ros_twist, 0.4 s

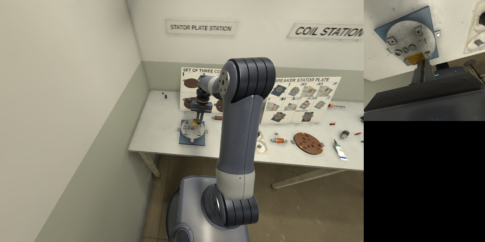R 451 103 962, -40 3 -91, -3 -100 -2, 7. Base. Head 6 53. Camera 15 161 1531, 60 6 -80, 10 -100 0

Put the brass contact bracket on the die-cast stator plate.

twist: {linear: {x: 0.007, y: -0.061, z: -0.052}, angular: {x: -0.03, y: 0.43, z: 0.06}}
gripper: {position: 0.000}
cmd_vel: {linear: {x: 0.000, y: 0.000}, angular: {z: 0.000}}
head: {pan: 0.00, tilt: 0.00}
